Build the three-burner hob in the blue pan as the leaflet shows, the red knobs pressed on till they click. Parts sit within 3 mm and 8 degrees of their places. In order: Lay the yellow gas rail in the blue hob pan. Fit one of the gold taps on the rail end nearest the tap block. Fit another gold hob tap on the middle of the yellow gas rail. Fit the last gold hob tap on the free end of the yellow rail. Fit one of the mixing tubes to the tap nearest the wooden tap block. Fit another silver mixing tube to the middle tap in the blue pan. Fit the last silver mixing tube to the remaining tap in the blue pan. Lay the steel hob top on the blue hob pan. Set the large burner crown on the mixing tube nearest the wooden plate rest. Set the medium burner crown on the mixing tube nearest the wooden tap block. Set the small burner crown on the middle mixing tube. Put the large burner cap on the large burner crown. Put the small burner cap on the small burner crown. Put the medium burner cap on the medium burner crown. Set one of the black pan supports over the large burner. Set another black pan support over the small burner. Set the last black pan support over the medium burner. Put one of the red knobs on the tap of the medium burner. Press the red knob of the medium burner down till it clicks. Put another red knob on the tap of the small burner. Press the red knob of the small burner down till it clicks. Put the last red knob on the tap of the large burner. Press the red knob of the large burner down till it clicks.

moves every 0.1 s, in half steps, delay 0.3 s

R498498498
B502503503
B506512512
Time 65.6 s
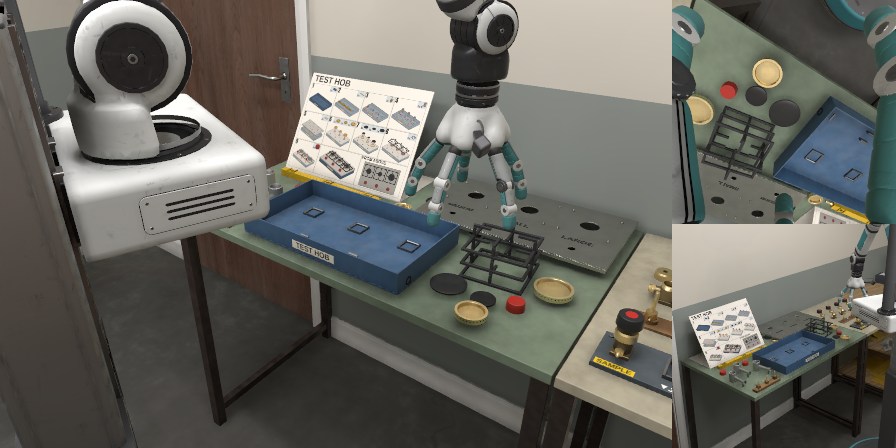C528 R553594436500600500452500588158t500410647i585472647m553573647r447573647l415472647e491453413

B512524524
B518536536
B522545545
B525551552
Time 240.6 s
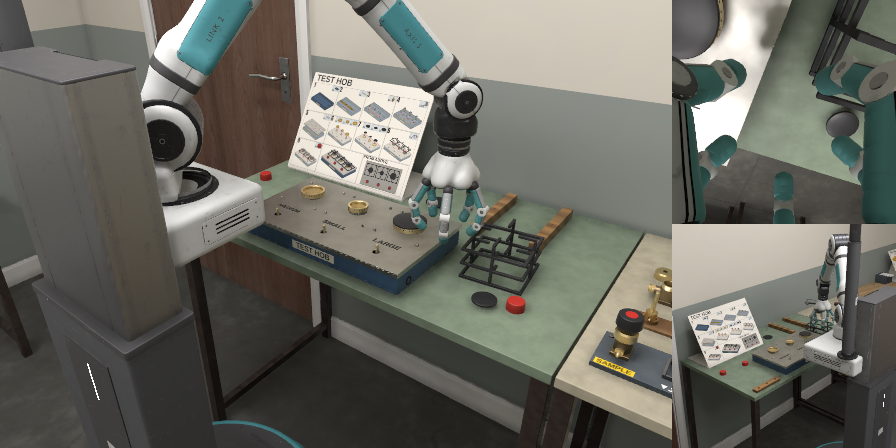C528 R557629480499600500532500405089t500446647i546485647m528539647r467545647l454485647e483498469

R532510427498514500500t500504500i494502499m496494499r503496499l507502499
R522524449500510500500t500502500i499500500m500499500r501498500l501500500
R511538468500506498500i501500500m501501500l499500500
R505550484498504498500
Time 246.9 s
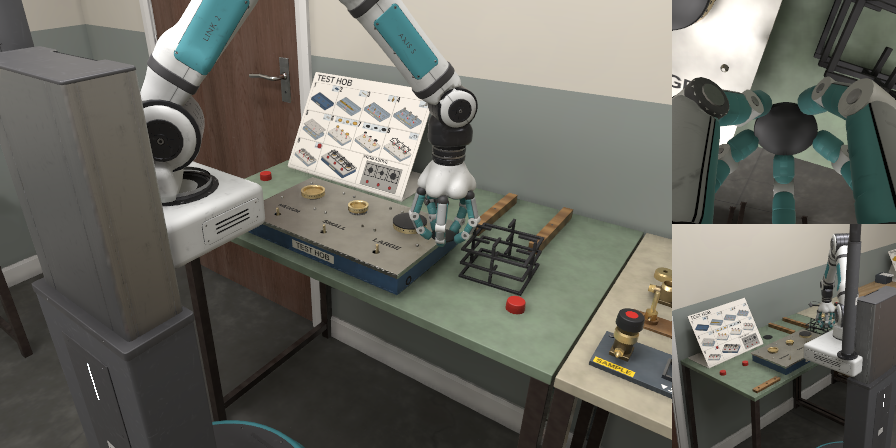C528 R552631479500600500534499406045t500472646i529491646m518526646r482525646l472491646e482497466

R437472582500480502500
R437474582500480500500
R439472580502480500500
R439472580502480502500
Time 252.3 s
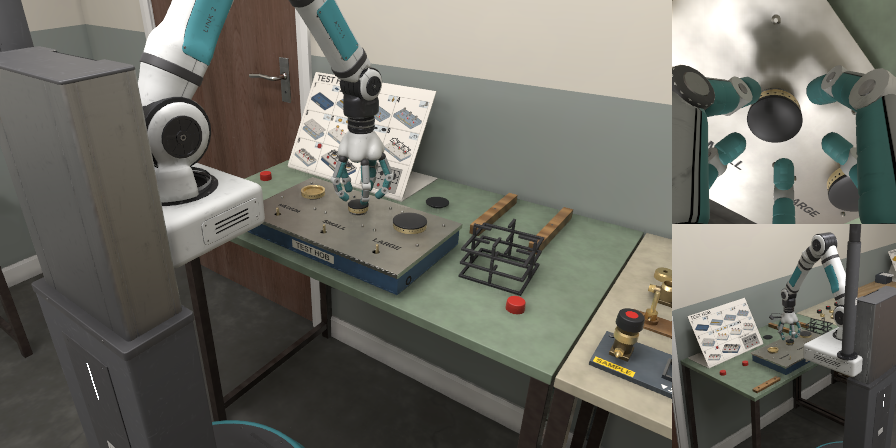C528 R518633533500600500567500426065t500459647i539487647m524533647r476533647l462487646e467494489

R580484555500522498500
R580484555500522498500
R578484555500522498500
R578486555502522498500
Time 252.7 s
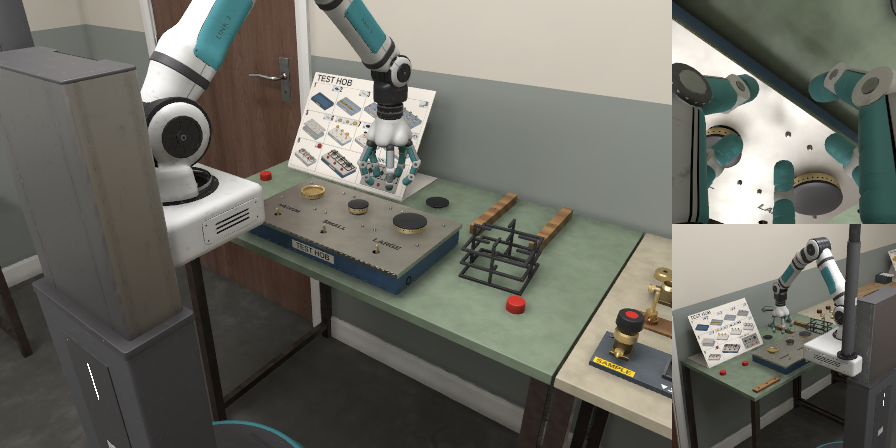C528 R535630546499600499554500416069t500458647i540487647m525535647r475534647l459487646e476502496

R574490550502520500500
R563504542500516500500
R547518532500512498500
R529532521502508498500
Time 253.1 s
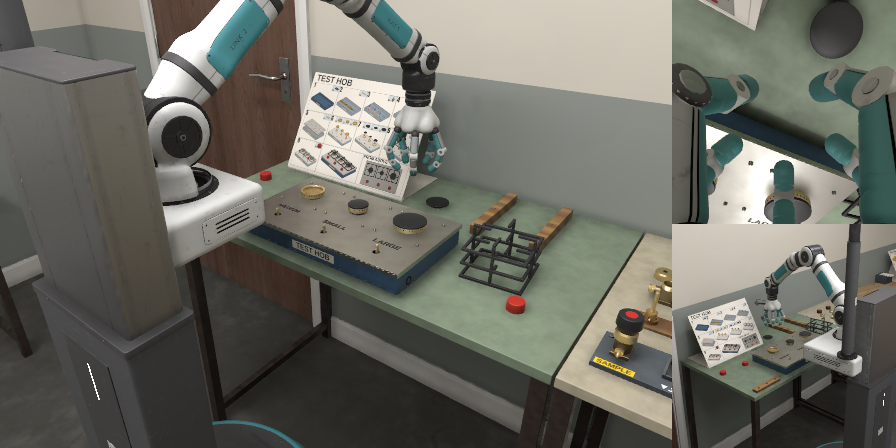C528 R552627558500600499539499408069t500458647i540487647m525535647r475534647l459487646e485513502

R518542513502506498500
R510552506
R504560502
R500558498
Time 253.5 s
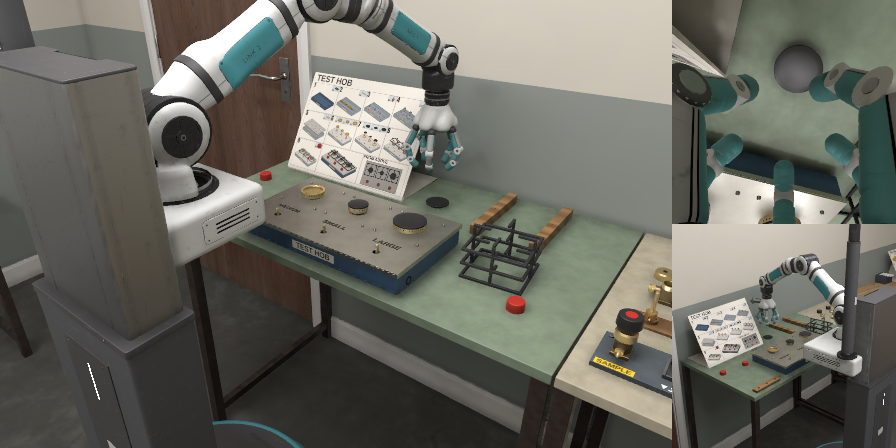C528 R563631566499600499530499404069t500458647i540487647m525535647r475534647l459487646e492525508

R498550496
R498528498
hold
hold
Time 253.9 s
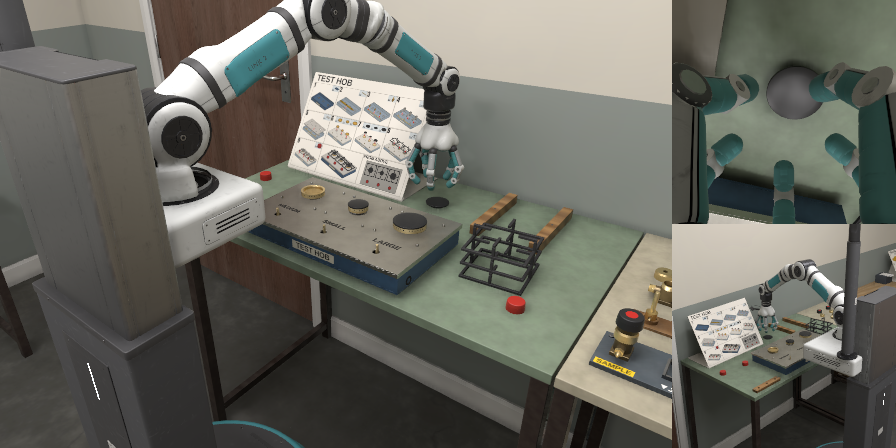C528 R565644567500600499528499404069t500458647i540487647m525535647r475534647l459487646e495533510

hold
hold
R510512494
R518524493502500500500
R514530494
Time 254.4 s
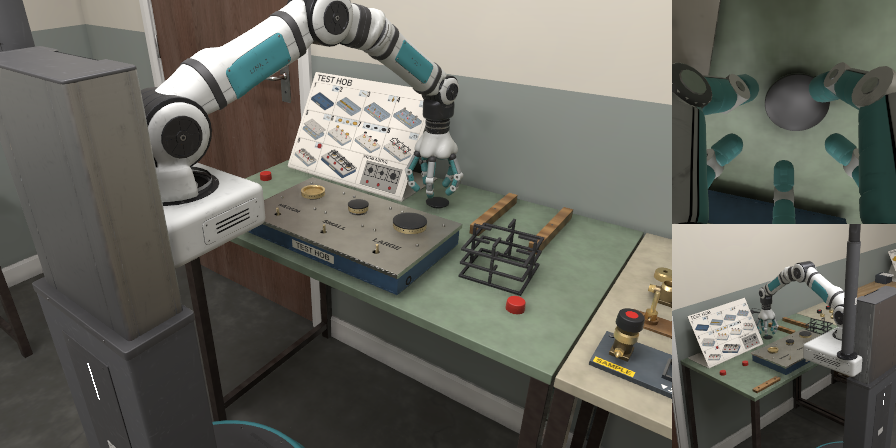C528 R565648567500600499528499404069t500458647i540487647m525535647r475534647l459487646e496535511

R506526496
R502526496
R500524498
R500516498
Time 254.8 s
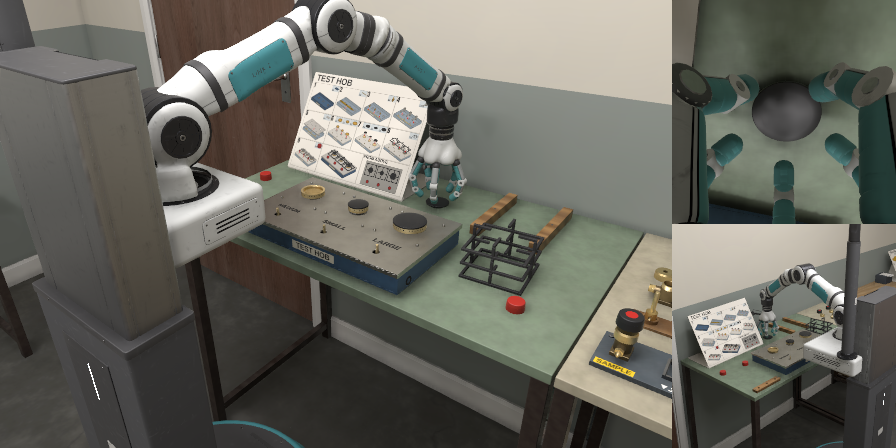C528 R567652566500600500528500404069t500458647i540487647m525535647r475534647l459487646e498539511

hold
hold
Rt500502500i498501500m499499500r501499500l501500500
Rt500505500i495502500m497496500r503496500l504501500
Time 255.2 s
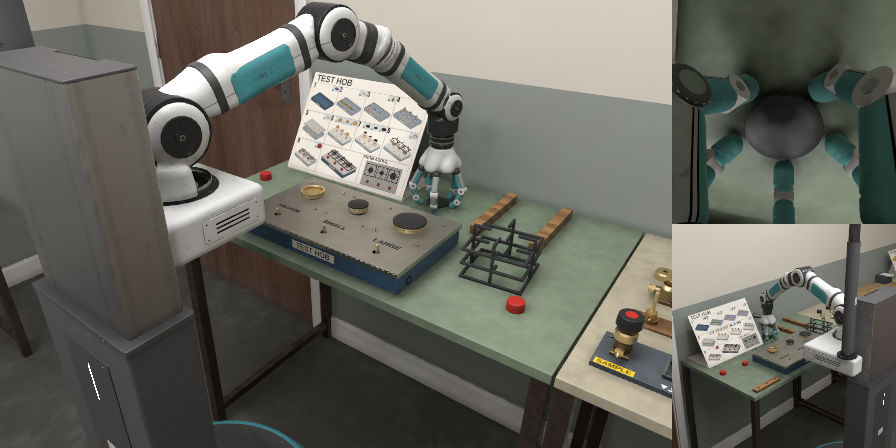C528 R568657566500600500528500404069t500458647i540487647m525535647r475534647l459487646e499542511

Rt500505500
R498500498t500505500i495502500m497496500r503496500l504501500
Rt500505500i495502500m497496500r503496500l504501500
Rt500505500i495501500m497496500r503496500l504501500
Rt500499500i498500500m500499500r501500500l504501500
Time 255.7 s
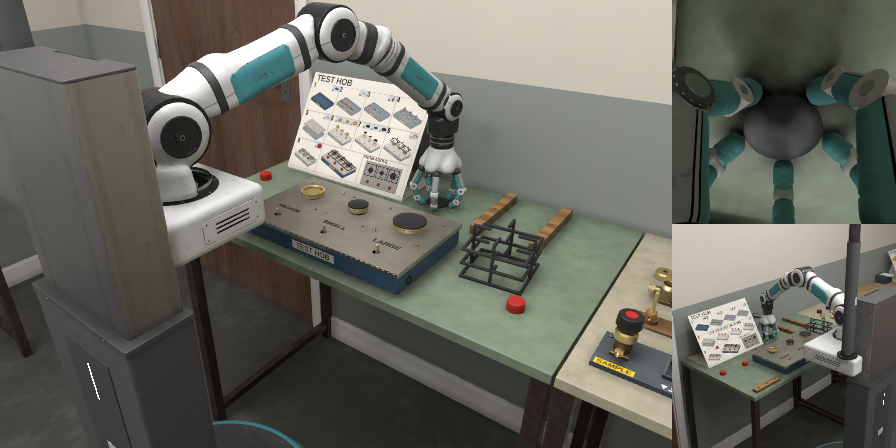C528 R568657566500600500528500404062t500462647i537488647m523532647r476532647l462488646e499542511

Rt500503499i497501499m498497499r502497499l502501500
Rt500507498i492502497m495493497r505493497l506502498
Rt500508497i490503496m494491496r507492497l508503497
Rl509503497
Rr506492497
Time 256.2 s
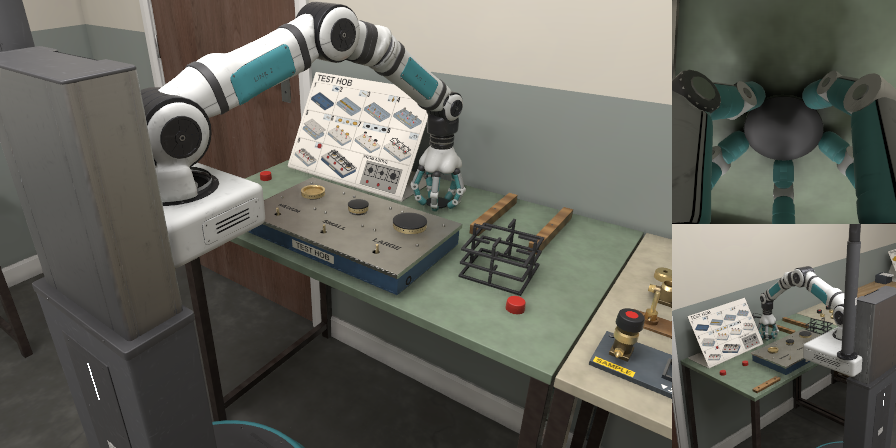C528 R568657566500600500528500404057t500465647i534489647m521530647r478530647l465488647e499542511

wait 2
R498472498
R498446498
R492430494
R480434487
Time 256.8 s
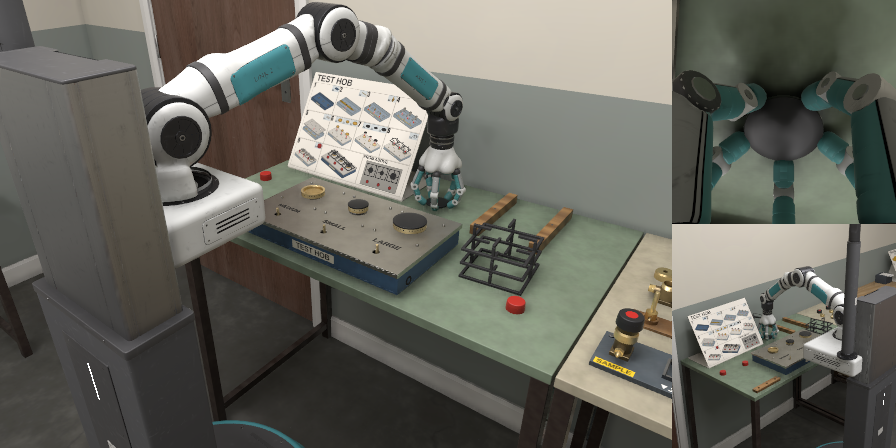C528 R568657566500600500528500404056t500465646i533489646m521529646r478530646l466489646e499542511

R461444473500496500500
R439456460500494500500
R424464449500492500500
R418468443500492500500
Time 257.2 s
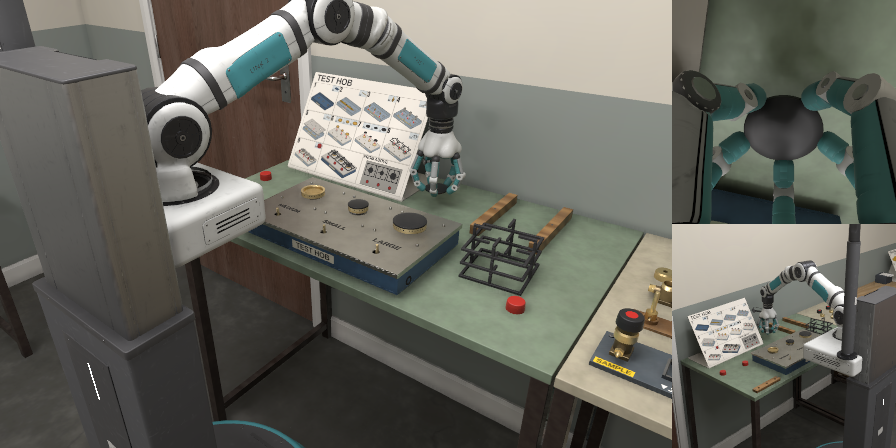C528 R566645565500600500528500404056t500465646i533489646m521529646r478530646l466489646e495532509

R414472443498490502500
R414472447498490502500
R411472457498492502500
R411472467500492502500
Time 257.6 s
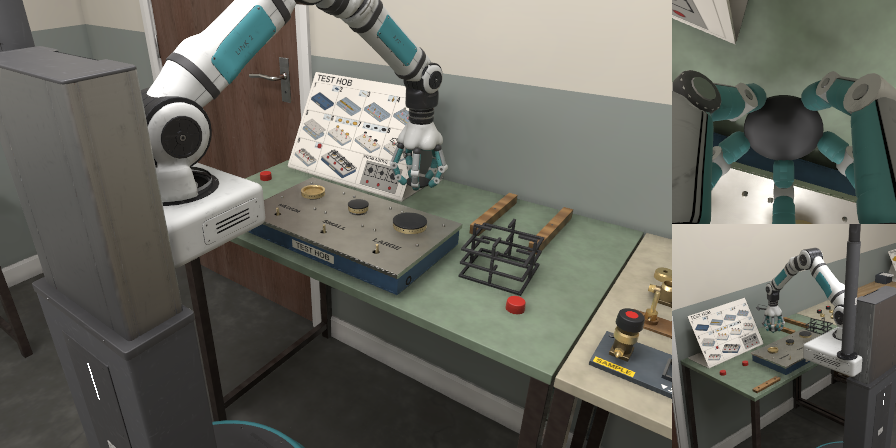C528 R553638556501600501533500406056t500465646i533489646m521529646r478530646l466489646e486514502

R411472477500492500500
R408472489498492500500
R408472501498492502500
R408472511500490502500
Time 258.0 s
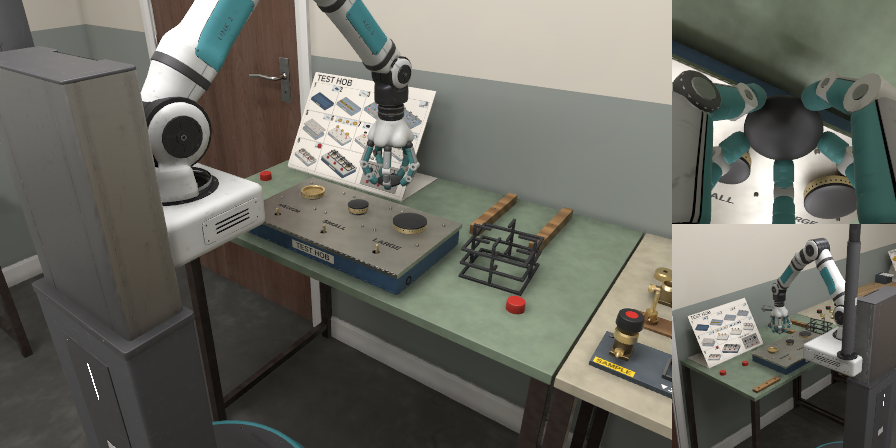C528 R531631545500600500540500408056t500465646i533489646m521529646r478530646l466489646e474500495

R405472521500490502500i492504497m494493497r505492497l509502497
R403472529500492502500
R405472531500492502500
R413476529500492502500
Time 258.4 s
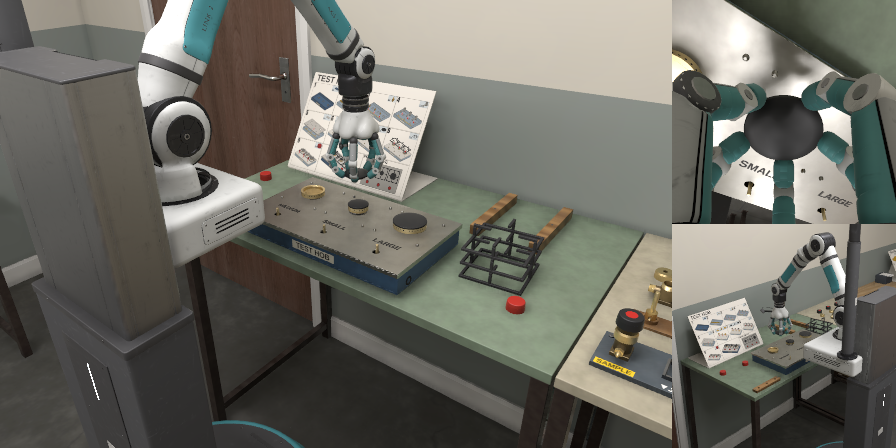C528 R511625545501600500546500411056t500465646i533489646m521529646r478530646l466489646e461492491

R439496520500494500500
R468516509
R490514502
R498504498
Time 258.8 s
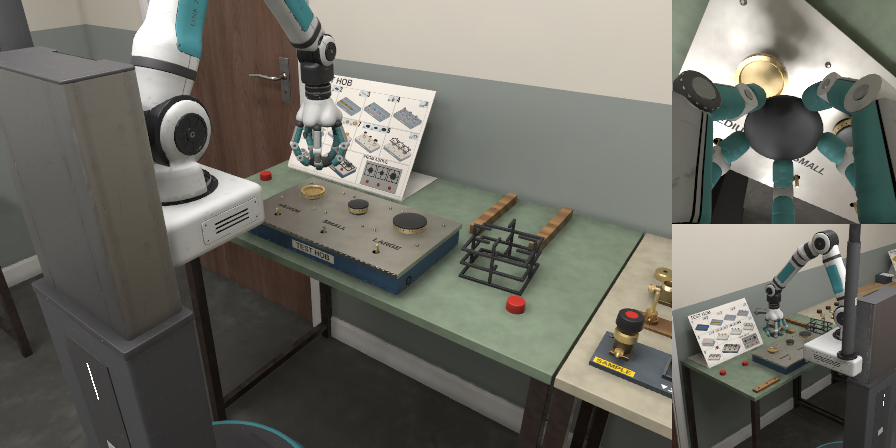C528 R491620552500600499552499414056t500465646i533490646m520529646r478529646l466488646e451488488

hold
hold
R502522498
R504546498i491502497m495492497r506493497l508503497
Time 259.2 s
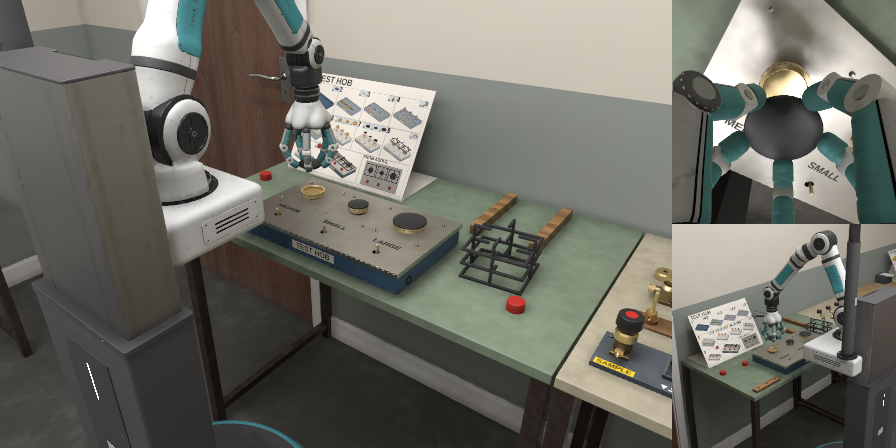C528 R486623554501600499553499415056t500465646i533490646m520529646r478529646l466488646e450489490

R504554496
R502550496
R500538496
R500526496
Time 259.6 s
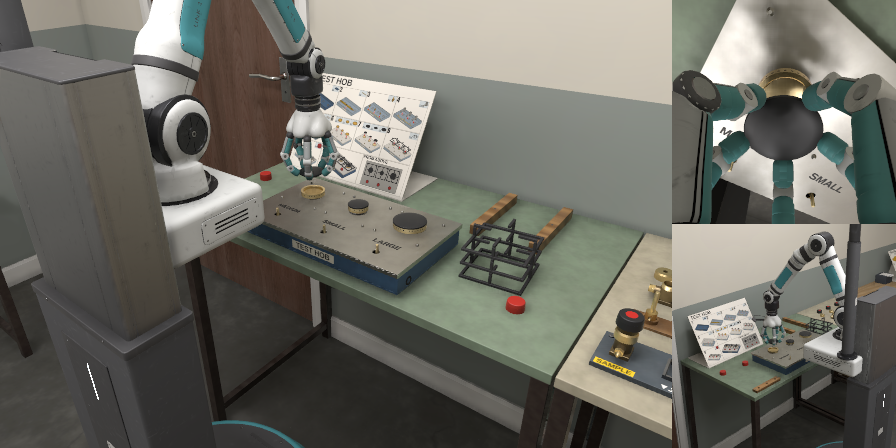C528 R487629554500600499553499415056t500465646i533490646m521529646r478529646l466489646e452491493

R500520496
R500518496
R502510498
hold
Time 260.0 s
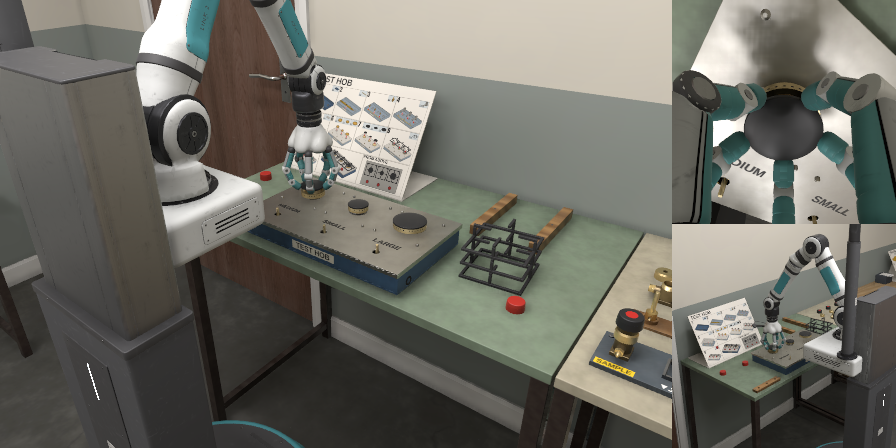C528 R487637553500600499553499415056t500465646i533489646m521529646r478530646l466489646e455494499

hold
hold
Rt500503499i496502499m497496499r503496499l504501499
Rt500501500i499500500m500499500r500499500l501500500
Rt500499500i501500500m500501500r500501500l499500500
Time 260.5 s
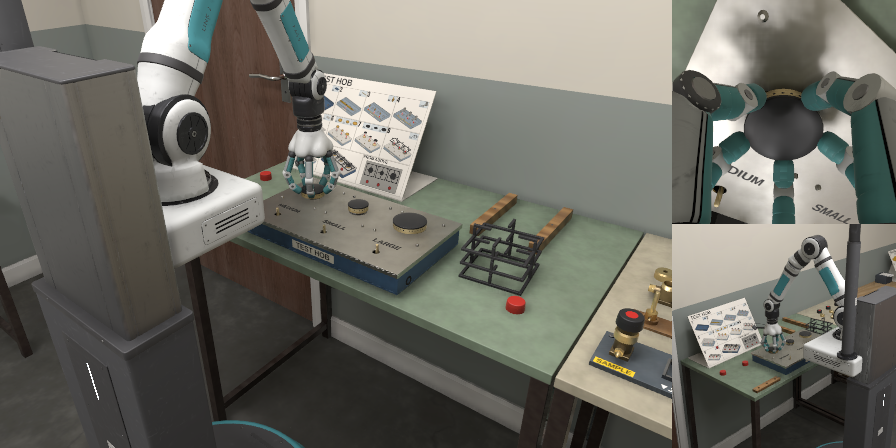C528 R487640553500600500553499415056t500465646i533489646m521529646r478530646l466489646e456495500

Rm500501500r500501500
Rt500499500i501500500m500501500r500501500l499500500
Rt500499500m501501500r499501500
Rt500495500i505498500m503504500r497504500l495498500
Rt500493500i507497500m504505500r496505500l493498500
Rt500494500r497504500
Ri504499500r499502500l498499500
hold
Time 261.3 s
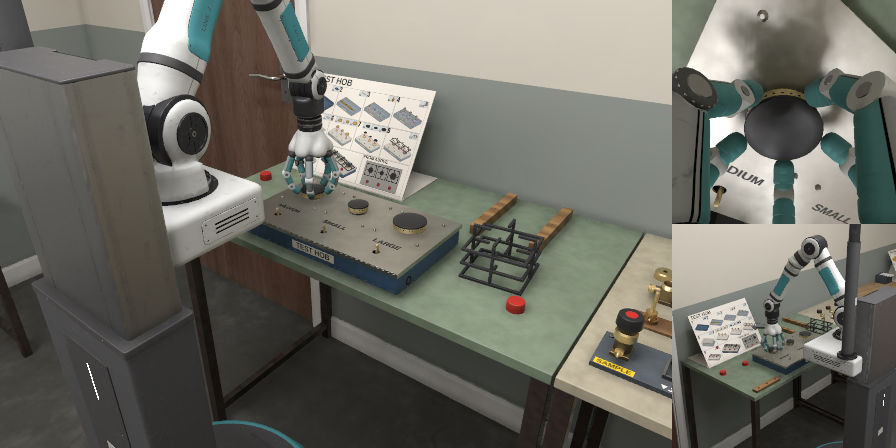C528 R487640553501600499553499415065t500461647i537488647m523533647r476533647l462488646e456495500

Rt500499500
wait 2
R500486498
R500472498
R498468496
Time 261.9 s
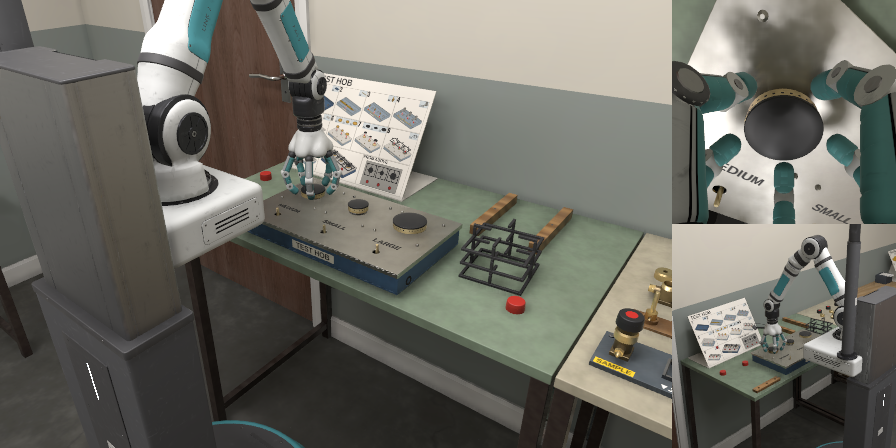C528 R487640553501600499553499415073t500456647i542486647m526536647r474536647l458486646e456495500

R500474496
R500484498
hold
hold
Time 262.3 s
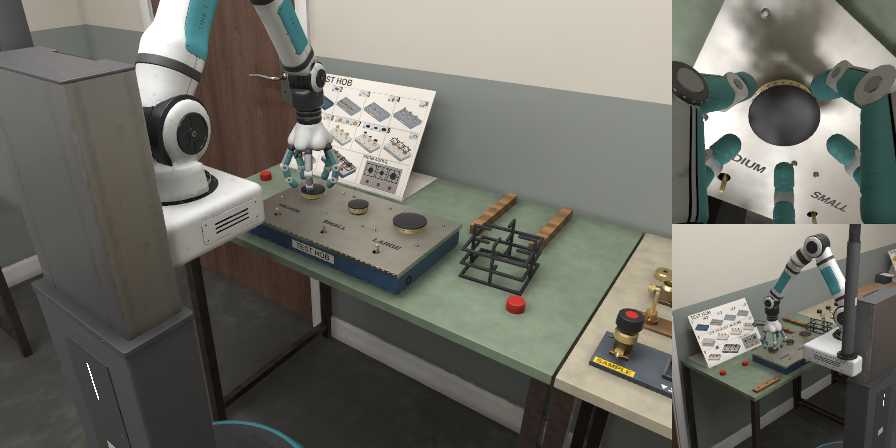C528 R487635553501600500553499415073t500456647i542486647m526536647r474536647l458486646e455493498

hold
Rt500498501i504499501m502502501r499502501l496499501
Rt500487503i516495502m508511503r492510503l482494503
Rt500471503i541487500m517524503r483523503l452485497
Rt500464500i559481487m521529500r477531499l442482488
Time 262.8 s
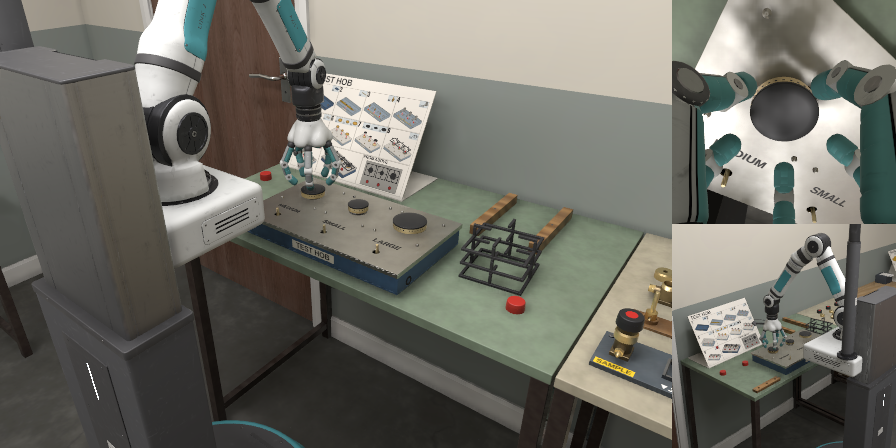C528 R487633554501600499553499415073t500456647i542486647m526536647r474536647l458486646e454493497

Rt500469497i552483481m519526497r481526497l455485484
Rt500482496l474491484
Rl489496490
Rt500498499i505498495m502502499l492497493
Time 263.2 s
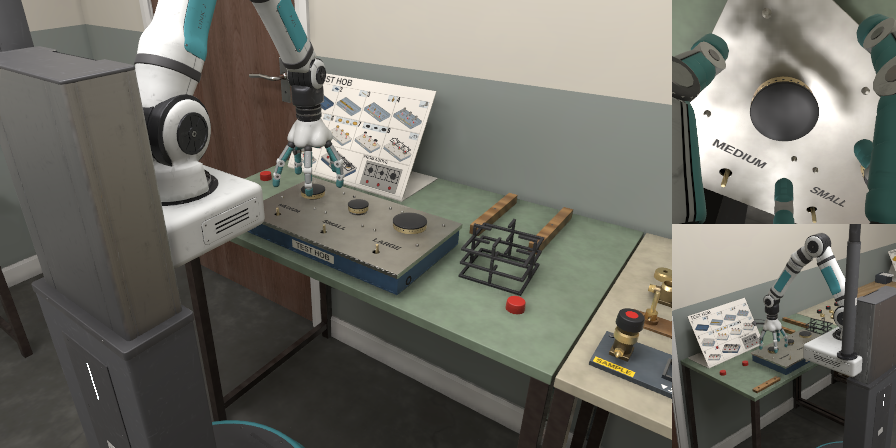C528 R487633553501600499553499415139t500422650i591471644m545562650r454563650l406470643e454493496

Rl494498495
Rl494498494
R512496488500502500500t500507500m498497499r502498499l497500498
R531492475500506500500t500506500m497496499r503496499l499500499
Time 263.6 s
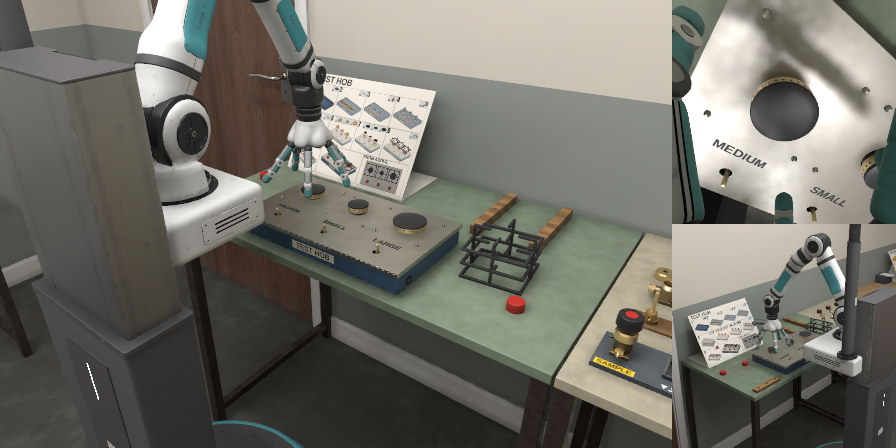C528 R487633553501600499553499415158t500410646i611464630m553573647r447572647l391464633e454493496

R555490460500512500500t500505500
R574490446500518500500t500503500m497496500r502497500
R584490439500520500500t500502501i499500501m499498501
R588490437500520500500t500505502i497501503m497495502r503495502l501500501
